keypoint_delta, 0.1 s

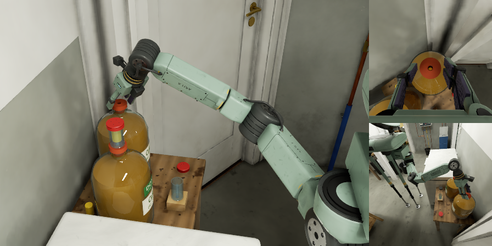R -203 634 1027, -40 82 41, 72 0 69, 61. Base. Camera 945, 0 57 82, 100 0 0

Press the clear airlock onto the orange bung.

R503498497494500495506500505 B500500500
